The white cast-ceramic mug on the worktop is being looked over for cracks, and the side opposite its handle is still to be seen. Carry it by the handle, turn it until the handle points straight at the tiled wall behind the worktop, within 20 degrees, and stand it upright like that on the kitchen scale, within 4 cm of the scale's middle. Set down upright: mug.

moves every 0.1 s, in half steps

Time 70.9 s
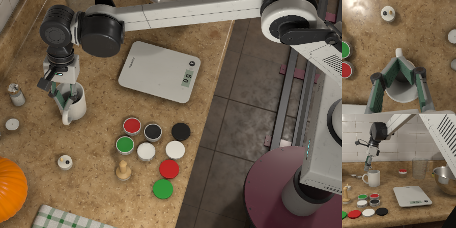C562 R448781400497595469401500511000e573689411

R500500500500500500538
hold
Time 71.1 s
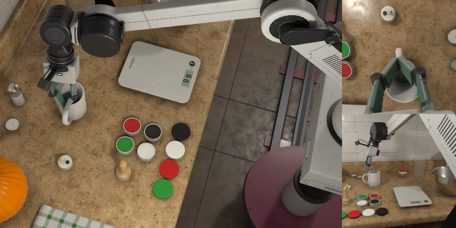C562 R448781400497595469401500511001e573689411

hold
hold
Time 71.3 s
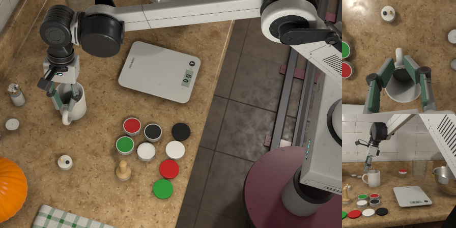C562 R448781400497595469401500511026e573689411

hold
hold
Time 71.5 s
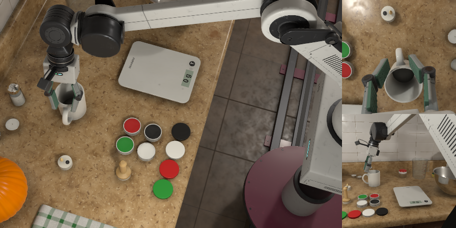C562 R448781400497595469401500511038e573689411

R499504498
R499518494
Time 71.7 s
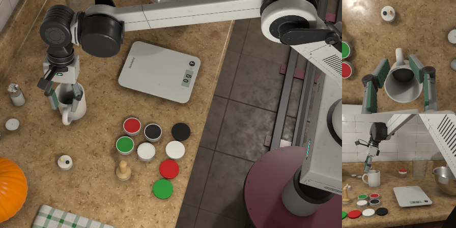C562 R448781399497595469401500511038e573689411

R500534489
R500544489
